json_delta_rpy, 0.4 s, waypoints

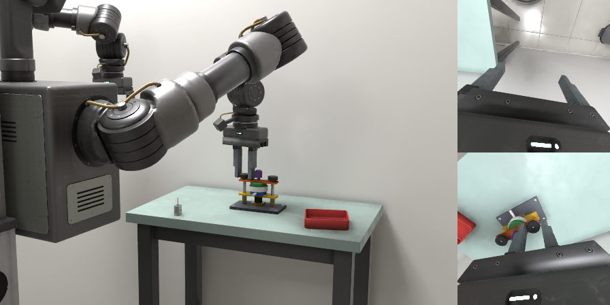R 563 -226 89, 0 0 -100, 12 99 0, 30. L 548 191 206, 0 0 -100, 0 100 0, 110. Base. Camera -719 -887 379, 86 48 -16, 48 -87 1

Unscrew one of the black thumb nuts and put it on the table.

{"right": {"position": {"x": -0.7, "y": -1.1, "z": 1.7}, "rotation": {"roll": 0.1, "pitch": 0.0, "yaw": 0.1}, "grip": 0.00}, "left": {"position": {"x": -0.2, "y": 0.1, "z": 0.1}}}
